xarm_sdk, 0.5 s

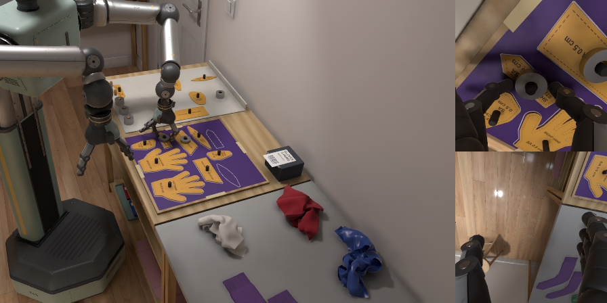R 491 -302 339, -1 0 -100, 50 87 0, 126, tips 0 -75 145, 23 74 147, 0 74 147, -23 74 147. L 428 236 34, -1 0 -100, 100 -4 -1, 48, tips 0 34 145, 23 -102 130, 0 -32 147, -23 -100 132. Base. Camera 1064 -1123 1197, -19 75 -63, 94 32 10
right.set_servo_cartesian([490.9, -301.8, 338.9, -179.9, -0.4, 150.1])
right.set_gripper_position(850)
right.move_thumb(0.0, -75.3, 145.1)
right.move_index(23.0, 73.6, 146.7)
right.move_middle(0.0, 73.6, 146.7)
right.move_ring(-23.0, 73.6, 146.7)
left.set_servo_cartesian([427.7, 236.0, 33.7, -179.6, 0.3, 87.5])
left.set_gripper_position(327)
left.move_thumb(0.0, 33.7, 144.6)
left.move_index(23.0, -101.6, 130.1)
left.move_middle(0.0, -32.4, 146.6)
left.move_ring(-23.0, -99.6, 131.9)
base.move(0.0, 0.0, 0.0)

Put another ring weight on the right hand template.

right.set_servo_cartesian([490.8, -301.8, 339.1, -179.9, -0.4, 150.1])
left.set_servo_cartesian([431.9, 253.1, 71.1, -179.6, 0.3, 86.9])
left.set_gripper_position(418)
left.move_thumb(0.0, 41.0, 144.6)
left.move_index(23.0, -102.8, 129.5)
left.move_middle(0.0, -38.7, 146.6)
left.move_ring(-23.0, -103.5, 128.0)
